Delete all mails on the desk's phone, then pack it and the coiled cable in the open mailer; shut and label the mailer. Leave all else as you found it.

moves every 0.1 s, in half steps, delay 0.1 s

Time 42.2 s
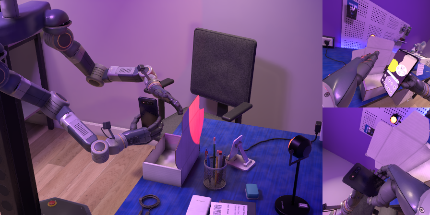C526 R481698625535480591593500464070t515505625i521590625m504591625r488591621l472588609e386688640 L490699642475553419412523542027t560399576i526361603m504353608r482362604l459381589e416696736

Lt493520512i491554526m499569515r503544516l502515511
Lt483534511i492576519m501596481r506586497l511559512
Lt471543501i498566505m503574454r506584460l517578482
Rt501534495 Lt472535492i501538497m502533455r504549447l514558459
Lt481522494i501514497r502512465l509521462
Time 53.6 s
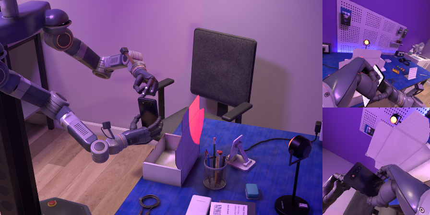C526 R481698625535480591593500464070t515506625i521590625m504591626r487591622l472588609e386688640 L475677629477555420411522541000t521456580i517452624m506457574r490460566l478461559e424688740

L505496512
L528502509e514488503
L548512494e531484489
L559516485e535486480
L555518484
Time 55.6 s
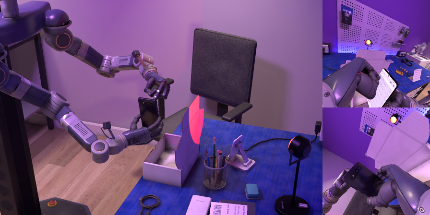C526 R481698625535480591593500464070t515506625i521590625m504591626r488591622l472588609e386689641 L485681632477555420411522541000t521456580i517452624m506457574r490460566l478461559e426687739

L490504508
L496500498
hold
L492494498
L468478497
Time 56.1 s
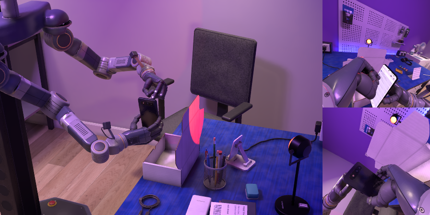C526 R481698625535480591593500464070t515506625i521590625m504591626r488591622l472588609e386689641 L484681633477555420412522541000t521456580i517452624m506457574r490460566l478461559e425688740

L446464494e497490516
L454472490
L475488487502500500500
L487500481
L491504480500500500500
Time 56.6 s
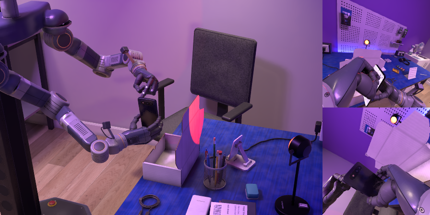C526 R481698625535480591593500464070t515506625i521590625m504591626r488591622l472588609e386689641 L475676630477556420411522541000t521456580i517452624m506457574r490460566l478461559e425687741

L496500496
L507498514
L539518522
L563538517
L548530508
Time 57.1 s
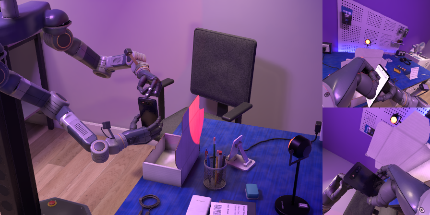C526 R481698625535480591593500464070t515506625i521590625m504591626r488591622l472588609e386689641 L483681632477556420411522541000t521456580i517452624m506457574r490460566l478461559e425687740

hold
hold
hold
hold
hold
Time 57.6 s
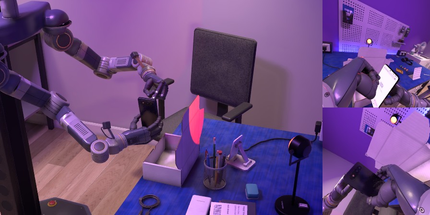C526 R481698625535480591593500464070t515506625i521590625m504591626r488591622l472588609e386689641 L485682633477556420411522541000t521456580i517452624m506457574r490460566l478461559e425687739

L513478479e532476493
L524458459
L516466463
L503486476
L493496482
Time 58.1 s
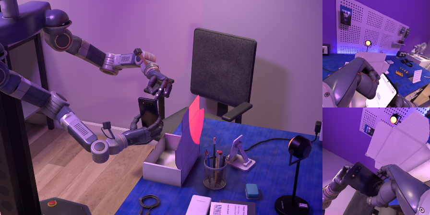C526 R481698625535480591593500464070t515506625i521590625m504591626r488591622l472588609e386689641 L489676625477556420412522541000t521456580i517452624m506457574r490460566l478461559e434682736

L489500481
L496500496
L501500516
L497516530
L486536535
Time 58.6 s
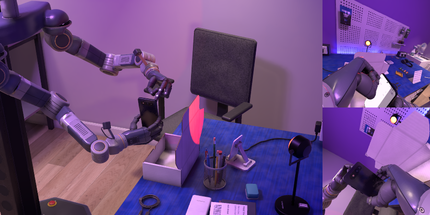C526 R481698625535480591593500464070t515506625i521590625m504591626r488591622l472588609e386689641 L489678627477556420411522541000t521456580i517452624m506457574r490460566l478461559e432683737

L482546535e457528516
L483544531
L489526520
hold
hold
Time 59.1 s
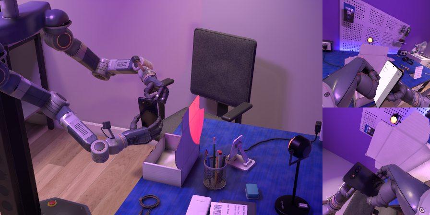C526 R481698625535480591593500464070t515506625i521590625m504591626r488591622l472588609e386689641 L486687634477555420411522541000t521456580i517452624m506457574r490460566l478461559e423689740

hold
L501486484
L503476472
L501482472
L497492478
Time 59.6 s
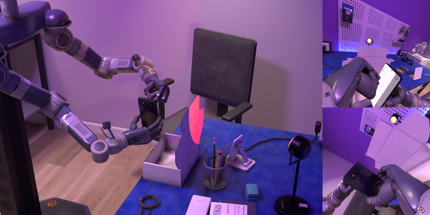C526 R481698625535480591593500464070t515506625i521590625m504591626r488591622l472588609e386689641 L487684630477556420411522541000t521456580i517452624m506457574r490460566l478461559e427687738

L493500480
L491502482
L494498496
L501494516
L499500530
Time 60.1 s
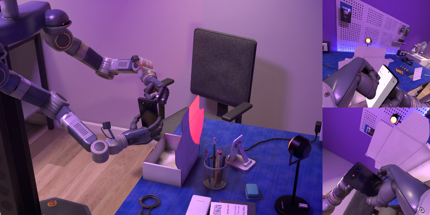C526 R481698625535480591593500464070t515506625i521590625m504591626r488591622l472588609e386689641 L487684629477556420411522541000t521456580i517452624m506457574r490460566l478461559e428687737

L492506534e481504517
L491504522
hold
L496498498
Rt501534495r500495500
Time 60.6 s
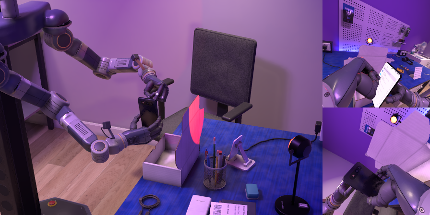C526 R481698625535480591593500464070t515506625i521590625m504591626r488591622l472588609e386689641 L486685633477556420411522541000t521456580i517452624m506457574r490460566l478461559e425688740

L496494498
L493478488
L489464477
L489472475502500500500
L491488480
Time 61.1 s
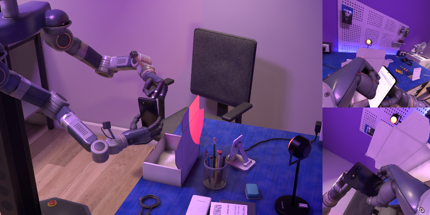C526 R481698625535480591593500464070t515506625i521590625m504591626r488591622l472588609e386689641 L485680630477556421411521541000t521456580i517452624m506457574r490460566l478461559e428685739

L491498480
L491502482
L494500498
L501498516
L505516526
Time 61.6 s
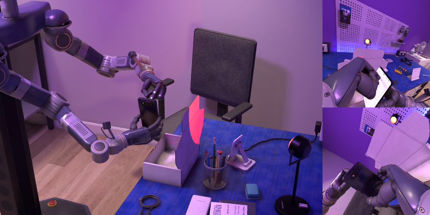C526 R481698625535480591593500464070t515506625i521590625m504591626r488591622l472588609e386689641 L484680628477556421411521541000t521456580i517452624m506457574r490460566l478461559e429685738

L505538530e472518509
L501550530e466522506
L501548528e468522503
L499528516
hold
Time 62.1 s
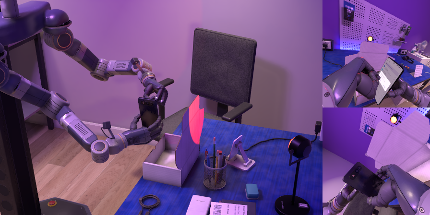C526 R481698625535480591593500464070t515506625i521590625m504591626r488591622l472588609e386689641 L485690636477556420411521541000t521456580i517452624m506457574r490460566l478461559e421690740

hold
hold
hold
L482516499
L468528497500500498500
L470522493
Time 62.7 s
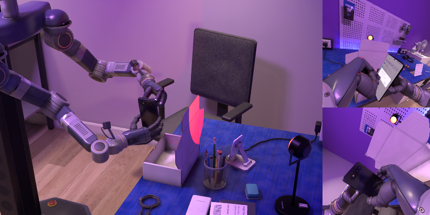C526 R481698625535480591593500464070t515506625i521590625m504591626r488591622l472588609e386689641 L481694635477556420412522541000t521456580i517452624m506457574r490460566l478461559e417693740

L480512489
L489508483
L491504480
L496500496
L505494518
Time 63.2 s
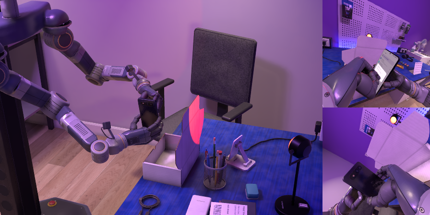C526 R481698625536480591593500464070t515506625i521590625m504591626r488591622l472588609e386689640 L480696633477556421412522541000t521456580i517452624m506457574r490460566l478461559e416695738

L536492544
L559494559e523478513
L544496540
hold
hold
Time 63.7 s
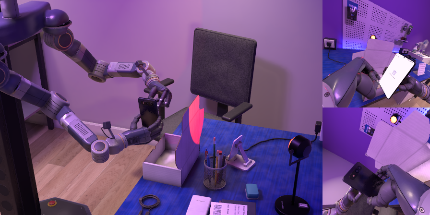C526 R481698625535480591593500464070t515506625i521590625m504591626r488591622l472588609e386689641 L489695642477556421412522541000t521456580i517452624m506457574r490460566l478461559e418692740

hold
L496498500
hold
L503498512
L512498537
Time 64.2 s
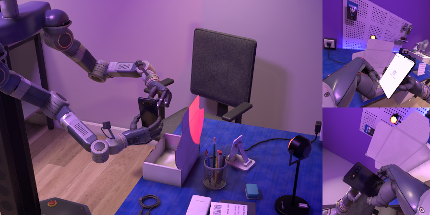C526 R481698625535480591593500464070t515506625i521590625m504591626r488591622l472588609e386689641 L490695644477556421412522541000t521456580i517452624m506457574r490460566l478461559e418692741

R498498498496500500500 L523500561502502496500
R502498494488500503500 L530500577506504492500e503484518
R507498488478500509500t503534495r500495500 L531502573513506487500e511476521
R509498486471500511500 L528504553521508481500
R511498484467500513500 L523506533525508477500
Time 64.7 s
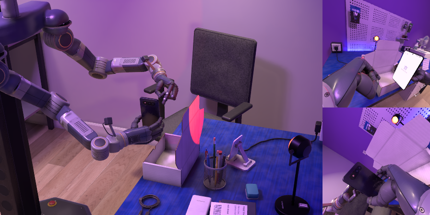C526 R483698624536496593593500464070t515506625i521590625m504591626r487590622l472588609e387689639 L498696661480565427416526547000t521456580i517452624m506457574r490460566l478461559e419688745

R511498482465500512500 L519506523525510475500
R513498485465500512500e514494493 L515506519523510475500
R513498485465500512500e516490493 L513506517523508475500
R511498486465500512500 L513508513525508473500
R511498486465500512500 L514506511525510473500
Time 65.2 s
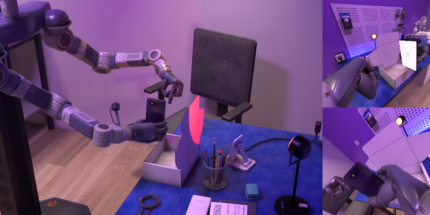C526 R487700619533535588594500465070t516506625i521590625m504591626r487590622l472588609e390688637 L504700668494585448429533562000t521456580i517452624m506457574r490460566l478461559e423683747

R513500487465500512500 L512506511525510475500
R513500487465500512500 L511508513525510475500e512482509
R513502487465502512500 L511508513523510475500e510482508
R513502489465500512500t501534495m501491499 L511508513523510475500
R513504489465500512500 L510508510521508477500
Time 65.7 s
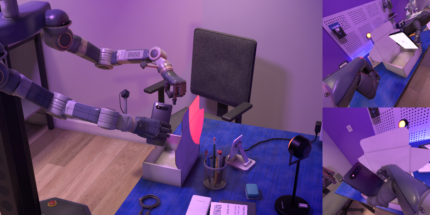C526 R491702616527563573594500465070t516506625i521590625m504591625r487590622l472588609e393686635 L509702672510594466443533575000t521456580i517452624m506457574r490460566l478461559e425679749

R513508489465500512500 L508506508517506483500
R512508491465500512500 L504502506510504490500
R512508491465500510500e514486501 L500500500504502496500
R513510489465500510500 L498498500502500498500
R512512491465500512500
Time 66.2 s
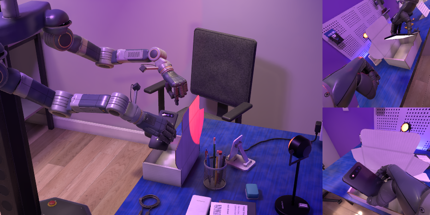C526 R495707612517588545594500465070t516506625i521590625m504591625r488590622l472588609e396683634 L510704674517595474448531580000t521456580i517452624m506457574r490460566l478461559e426678749

R513514489465500512500
R513514489465500512500
R512516491465500512500
R512520491465500512500
R512532491465500512500
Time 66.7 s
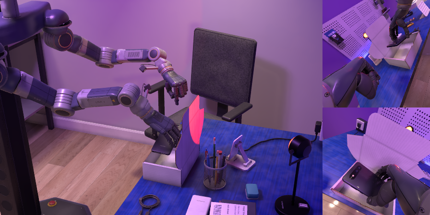C526 R499713607504599514594501465070t516506625i521590625m504591625r488590622l472588609e399681632 L510704674517595474448531579000t521456580i517452624m506457574r490460566l478461559e426678749

R514548491467500511500
R510564492478500507500
R504576494t500534495
R500574498498500500500
R498562498 L496498498
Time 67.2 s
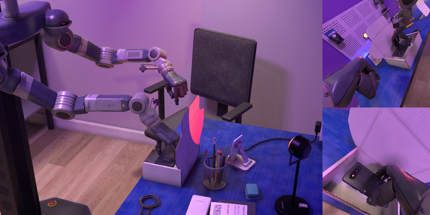C526 R501731606499600500594501465070t516506625i521590625m504591625r488590622l472588609e399684628 L510704673517595474448531579000t521456580i517452624m506457574r490460566l478461559e426678749

R498544500
R496530500
R496514500
hold
R498498500
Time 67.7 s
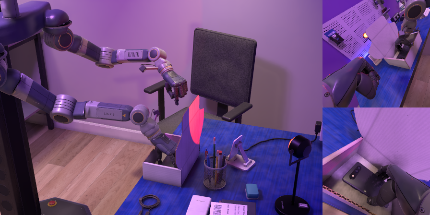C526 R501739606500600500594500465070t516506625i521590625m504591625r488590622l472588609e399685626 L510704673517595474448531579000t521456580i517452624m506457574r490460566l478461559e426678749

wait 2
Rt500518499i500490500m500495500r500498500
Rt500499500i500499500m500499500r500500501
Rt500499500i500502500m500502500r500502500l500502500
Rt500498500i500503500m500503500r500503500l500503500
Rt500498500i500504500m500505500r500504500l500503499
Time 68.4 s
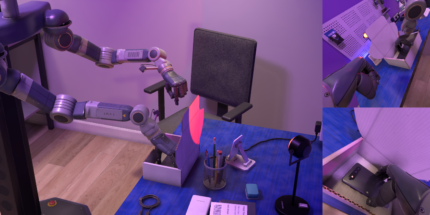C526 R501739606500600500594500465076t515502625i521593625m504593625r488593622l472591609e399685626 L510704673517595474448531579000t521456580i517452624m506457574r490460566l478461559e426678749

Rt500492500i500507500m500508500r500507500l500509496
Rt500493500i500505500m500505500r500505500l500508497
Ri500502500m500502500r500503499
hold
hold
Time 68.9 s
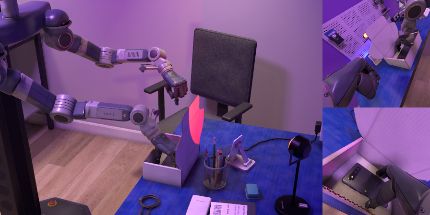C526 R501738606500600500594500465089t515495625i521598625m504599626r487599622l472598605e399685626 L510704673517595474448531579000t521456580i517452624m506457574r490460566l478461559e426678749

R498494498t500501500e504492506
R498486498
R498468500
R496446500
R496424500
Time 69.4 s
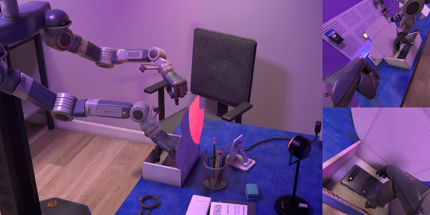C526 R501732606500600500594500465088t515496625i521598625m504599626r487599621l472599605e399684628 L510704673517595474448531579000t521456580i517452624m506457574r490460566l478461559e426678749

R496406500
R493418486498496500500
R482456465494488500500
R471482441490480500500
R462488422486472499500
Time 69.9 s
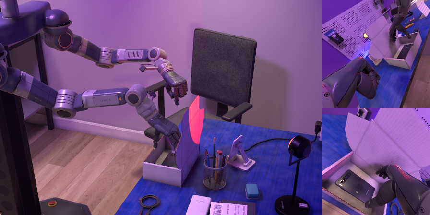C526 R498716599500600495596498473088t515496625i521598625m504599626r487599621l472599605e400683629 L510704673517595474448531579000t521456580i517452624m506457574r490460566l478461559e426678749

R458484412484468499500e493520476
R456482412484468499500e497516472
R456482412482468499500e498516464
R456486410482468499500e500514460
R458502414484468499500
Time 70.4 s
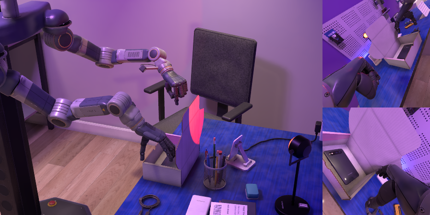C526 R487711574505598480600495504088t515496625i521598625m504599626r487599621l472599605e398688620 L510704673517595474448531579000t521456580i517452624m506457574r490460566l478461559e426678749

R460530420484470501500
R467544434486474499500
R478544455490480500500
R487532475494490500500
R492514492498496500500
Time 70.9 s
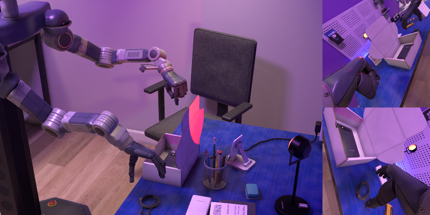C526 R480721559510595471597497525088t515496625i521598625m504599626r487599621l472599605e394694612 L510704673517595474448531579000t521456580i517452624m506457574r490460566l478461559e426678749

R496502498
hold
hold
R505534482
R509568468
R507570470
